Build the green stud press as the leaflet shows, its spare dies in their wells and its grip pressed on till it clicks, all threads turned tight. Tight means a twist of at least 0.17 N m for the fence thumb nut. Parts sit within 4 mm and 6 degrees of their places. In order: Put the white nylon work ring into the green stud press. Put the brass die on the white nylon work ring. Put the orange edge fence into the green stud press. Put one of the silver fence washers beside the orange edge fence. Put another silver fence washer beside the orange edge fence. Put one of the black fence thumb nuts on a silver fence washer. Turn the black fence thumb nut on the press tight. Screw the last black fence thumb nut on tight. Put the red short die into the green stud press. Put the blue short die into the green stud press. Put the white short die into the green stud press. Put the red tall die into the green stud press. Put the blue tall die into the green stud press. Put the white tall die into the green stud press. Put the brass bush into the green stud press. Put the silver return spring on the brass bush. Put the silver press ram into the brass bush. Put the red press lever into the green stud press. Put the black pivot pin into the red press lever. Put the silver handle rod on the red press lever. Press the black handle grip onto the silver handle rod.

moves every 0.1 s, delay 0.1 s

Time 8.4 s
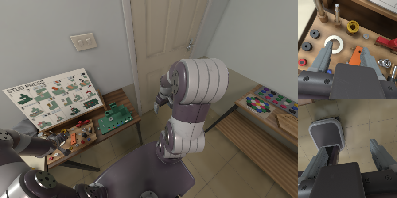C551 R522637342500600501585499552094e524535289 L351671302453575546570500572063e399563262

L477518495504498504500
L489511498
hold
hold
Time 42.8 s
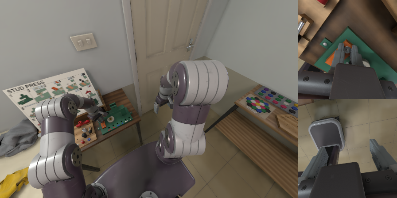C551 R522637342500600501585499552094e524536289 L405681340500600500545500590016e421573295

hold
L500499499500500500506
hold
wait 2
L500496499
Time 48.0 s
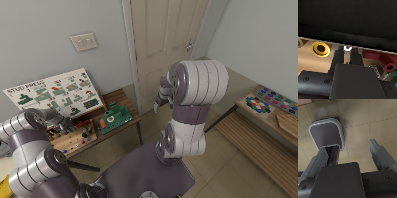C551 R522637342500600501585499552094e524536289 L357683321500600499585500552017e394581283

L502486500
L510480501501501500500
L521479501500502500500
L538485503500504500500
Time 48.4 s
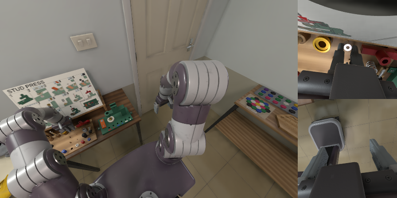C551 R522637342500600501585499552094e525536289 L360678321500600500586500551017e397575282

L551493505500505500500
L557498505500506499500
L558499505500506499500
L558499505500506499500
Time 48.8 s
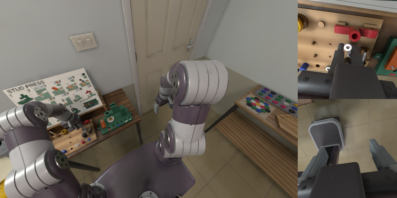C551 R522637342500600501585499552094e524536289 L380675324500600500589500545017e409567284

L559499505500506499500
L557499505500506499500
L553500505500506500500
L542505504500505499500
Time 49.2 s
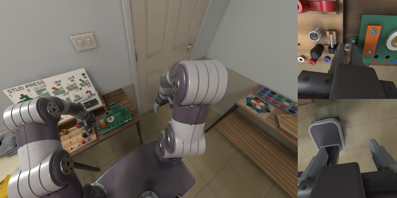C551 R522637342500600501585499552094e524536289 L403675326500600500593500537017e422563286

L528509502500503499500
L514508500
hold
hold
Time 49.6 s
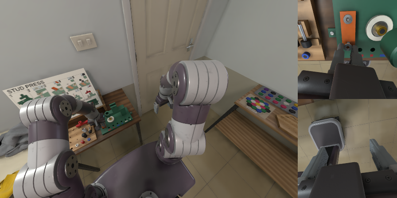C551 R522637342500600501585499552094e524536289 L413678327500600500594500534017e426564288

hold
L500500500
L501502500
L501504500
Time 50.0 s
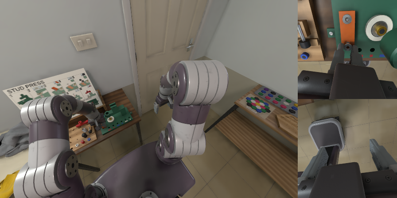C551 R522637342500600501585499552094e524536289 L413678327500600500594500534017e425564288

L501504499
L501504499
L500504499
L500505499
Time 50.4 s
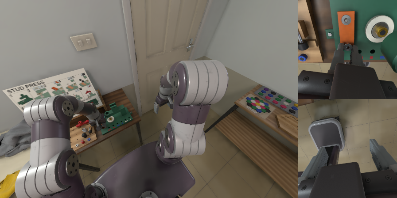C551 R522637342500600501585499552094e524536289 L413680327500600500594500534018e425565289

L500506499
L500505499
L500502499500501500497
L500499499500500500500
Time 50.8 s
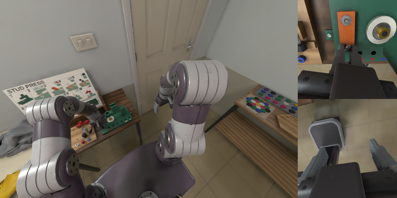C551 R522637342500600501585499552094e524536289 L413681327500600500594500533012e425566290

L500499499500500500497
hold
L500499500501500500497
hold
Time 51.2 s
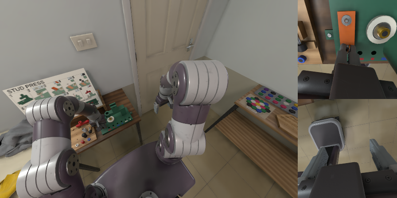C551 R522637342500600501585499552094e524536289 L413681327500600500594500534007e425566290

hold
L501499500500500500500
hold
L501500500
L501501500
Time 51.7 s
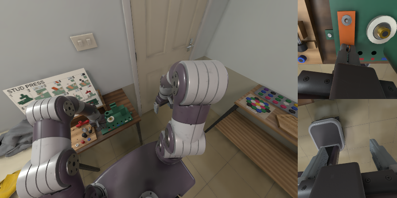C551 R522637342500600501585499552094e524536289 L413681327500600500594500534007e425566290

hold
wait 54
L501500500501500499509
L501499500501500499519
L501497500
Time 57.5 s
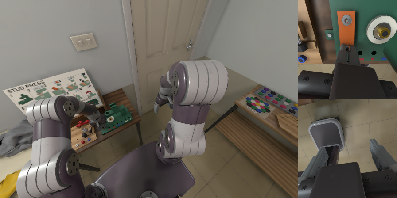C551 R522637342500600501585499552094e524536289 L413681328500600500594500534025e425566290

L500493499500500500504
L500489499
L500489498
L500492499
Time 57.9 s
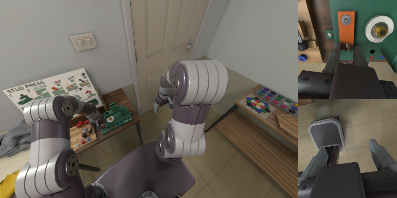C551 R522637342500600501585499552094e524536289 L414678327500600500594500534030e426564288

L500497499
hold
hold
hold
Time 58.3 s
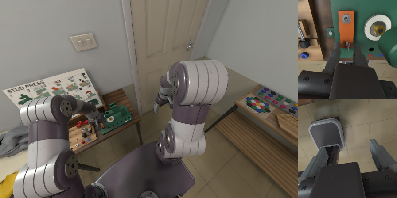C551 R522637342500600501585499552094e524536289 L414677327500600500594500534030e426564288

hold
L501500501500501500497
L501502502500502500500
L501503502500502500497
hold
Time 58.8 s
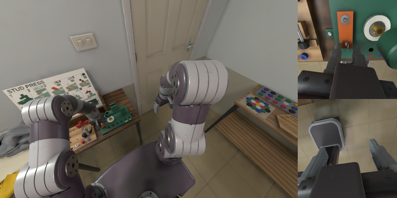C551 R522637342500600501585499552094e524536289 L414678328501600500595500532024e426565289

L500500499500500500497
hold
L500500499500500500497
hold
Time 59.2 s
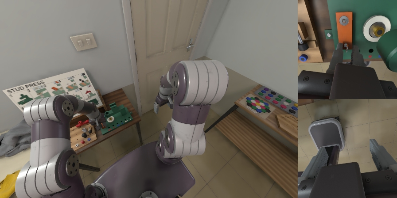C551 R522637342500600501585499552094e524536289 L414678328501600500595500532018e426565289

L500499499500500500497
hold
L500499499500500500497
hold
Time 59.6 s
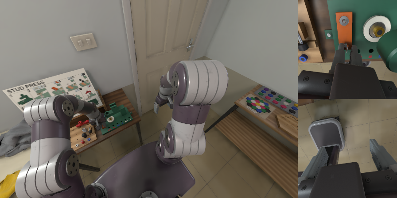C551 R522637342500600501585499552094e524536289 L414678328501600499595500532012e426565289

L500499499500500500497
hold
L500499499500500500497
hold
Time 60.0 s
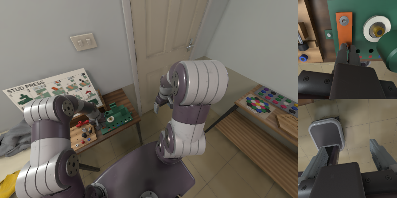C551 R522637342500600501585499552094e524536289 L414678328501600499595500532002e426565289

L500500499500500500497
hold
hold
L500499499500500500506
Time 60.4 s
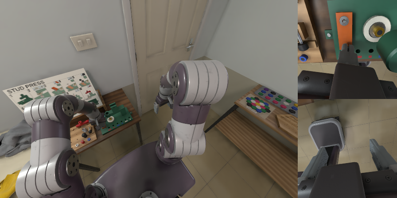C551 R522637342500600501585499552094e524536289 L414678328501600499595500532002e426565289

hold
hold
hold
hold
L502497497500500502500
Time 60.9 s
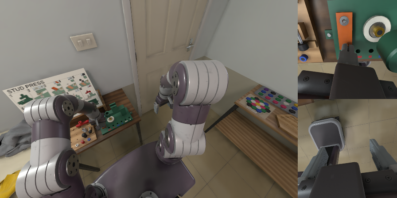C551 R522637342500600501585499552094e524536289 L414678328501600499595500532002e426565289

L503494495499500505500
L504494490498500509500
L505497485496500512500
L504502485496500513500
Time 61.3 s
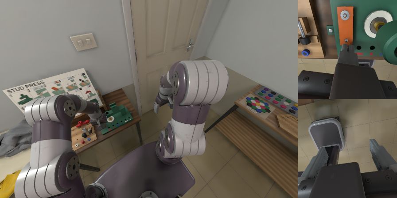C551 R522637342500600501585499552094e524536289 L415677325489599496594512531002e431563288

L501506488496500513500
L500508492497500510500
L500508496498500507500
L500507498
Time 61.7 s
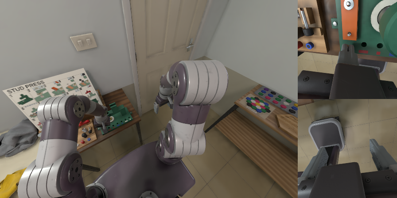C551 R522637342500600501585499552094e524536289 L416680321475596491591527530002e435565290

L500504499
L499501499
L499500499500500500510
L500500499500500500508
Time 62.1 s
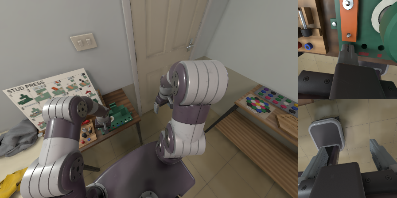C551 R522637342500600501585499552094e524536289 L415681321474596491591528530010e436566291

hold
hold
L500498499500500500506
L501494499
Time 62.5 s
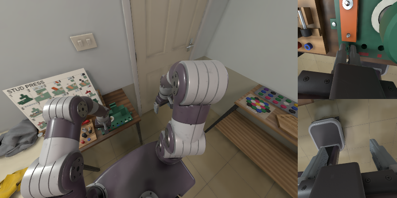C551 R522637342500600501585499552094e524536289 L416681321474596491591528530016e436566291

L503491499500500499505
L503494500502500492500
L502499500504500485505
L500501500506500482500
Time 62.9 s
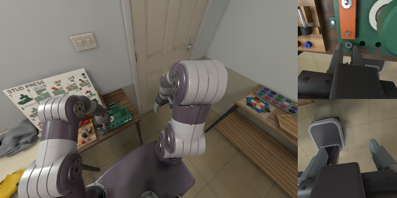C551 R522637342500600501585500552094e524536289 L416679322481598493593520531026e435564290

L500500500506500483500
L500499500504500489500
L500499500502500496500
L501500499
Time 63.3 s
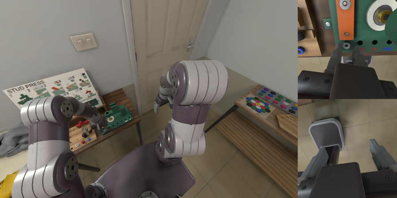C551 R522637342500600501585499552094e524536289 L417680322500600500595500532026e427563287

hold
L500499499500499500500
L499499498500496500500
L498500498500493500500
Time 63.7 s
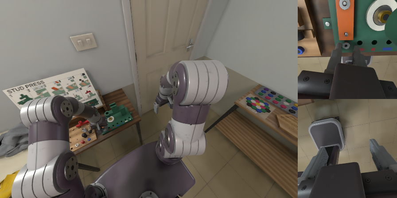C551 R522637342500600501585499552094e524536289 L417680322500600500594500534026e427563287

L499504498
L500507499500498500500
L500508499
L500507499
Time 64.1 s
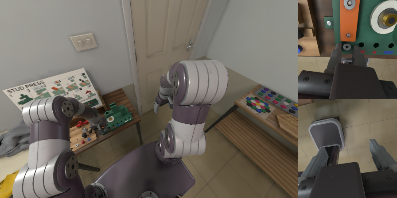C551 R522637342500600501585499552094e524536289 L416682322500600499592500538026e426565288

L500505499501500500500
L500504499
hold
hold
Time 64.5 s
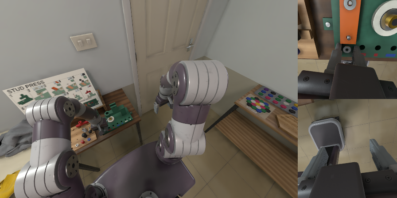C551 R522637342500600501585499552094e524536289 L416684322500600500592500538026e426566289

L500500499500500500497
hold
L500500499500500500497
hold
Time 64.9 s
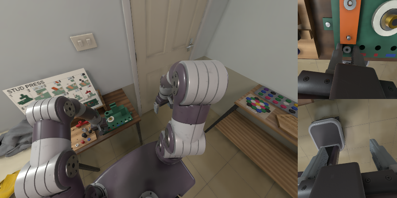C551 R522637342500600501585499552094e524536289 L416684322500600500592500538020e426566289

L500500499500500500497
hold
L500500499500500500497
hold
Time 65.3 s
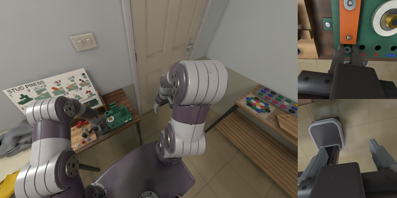C551 R522637342500600501585499552094e524536289 L416684322500600499592500538016e426566289

L500500499501500500497
hold
hold
L500500499500500500497
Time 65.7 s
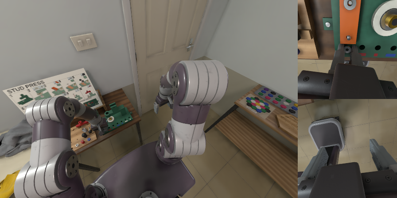C551 R522637342500600501585499552094e524536289 L416684322500600500592500538016e426566289

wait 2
L500494499
L500488500
L498480503500503500500
L496477507500508500500
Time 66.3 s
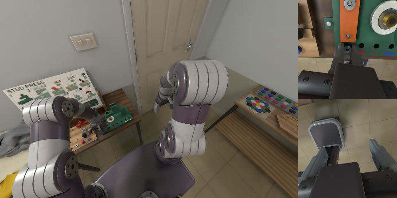C551 R522637342500600501585499552094e524536289 L416680322500600500593500537016e427563287

L494482511500512500500
L493491514500514500500
L493500513500514500500
L494506510501511500500
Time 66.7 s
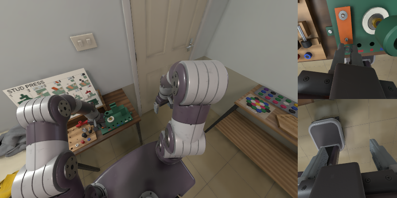C551 R522637342500600501585499552094e524536289 L413676328501600500598500519016e426563287

L497506505501506500500
L499502501
hold
hold
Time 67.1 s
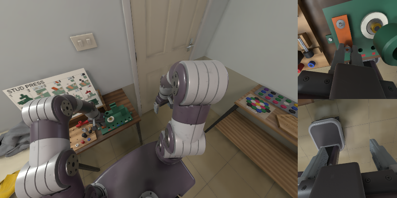C551 R522637342500600501585499552094e524536289 L413677329501600500599499513016e425564289

hold
L500501499
L500503499
L500504499
L500504499
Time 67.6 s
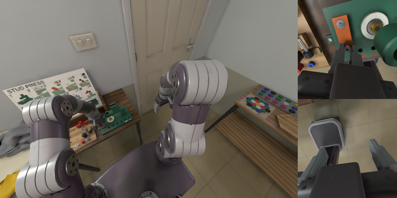C551 R522637342500600501585499552094e524536289 L413678329501600500599499513016e425565289

L500504499
L500504499
L500503499
L500503499
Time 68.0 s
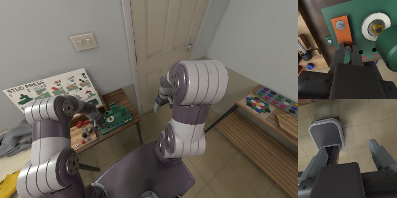C551 R522637342500600501585499552094e524536289 L413680329501600500599499513016e425567290

hold
hold
hold
L500499499500501500506
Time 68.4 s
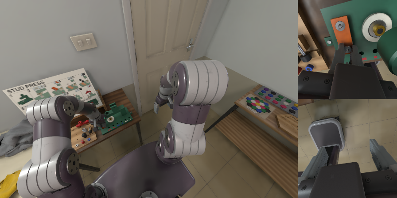C551 R522637342500600501585499552094e524536289 L412681329501600500599499513016e425567290

hold
hold
hold
L500497499
L500491499
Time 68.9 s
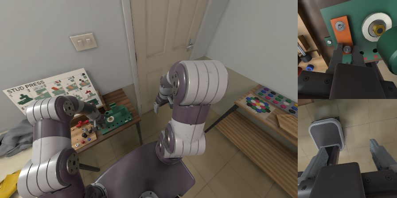C551 R522637342500600501585499552094e524536289 L412681329501600500599499513022e425567290

L493487495500498500500
L482487488500495500500
L469488481500492500503
L460486476500490500500
